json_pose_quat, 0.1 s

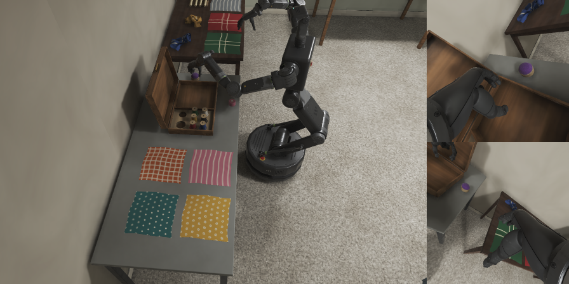R 421 -302 1122, 0 1 -100, 99 17 0, 96, tips 15 -12 123, 21 106 124, 4 106 125, -13 107 122, -28 104 102. L 665 138 971, 0 0 -100, -94 34 0, 54, tips 15 -12 124, 24 -81 126, 6 -81 125, -10 -40 66, -21 -39 60. Base. Camera -55 1702 2336, 22 -58 -78, -94 -34 -2
{"right": {"position": [0.421, -0.302, 1.122], "rotation": [0.002, -0.643, -0.766, -0.002], "gripper": 0.096, "thumb": [0.015, -0.012, 0.123], "index": [0.021, 0.106, 0.124], "middle": [0.004, 0.106, 0.125], "ring": [-0.013, 0.107, 0.122], "little": [-0.028, 0.104, 0.102]}, "left": {"position": [0.665, 0.138, 0.971], "rotation": [0.001, -0.576, 0.817, 0.000], "gripper": 0.054, "thumb": [0.015, -0.012, 0.124], "index": [0.024, -0.081, 0.126], "middle": [0.006, -0.081, 0.125], "ring": [-0.010, -0.040, 0.066], "little": [-0.021, -0.039, 0.060]}, "base": [0.000, 0.000, 0.000]}

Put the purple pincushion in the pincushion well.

{"right": {"rotation": [0.001, -0.643, -0.766, -0.002]}, "left": {"position": [0.678, 0.099, 0.973], "rotation": [0.001, -0.578, 0.816, -0.002], "thumb": [0.015, -0.012, 0.125], "middle": [0.006, -0.082, 0.125], "ring": [-0.010, -0.040, 0.065], "little": [-0.021, -0.039, 0.059]}}
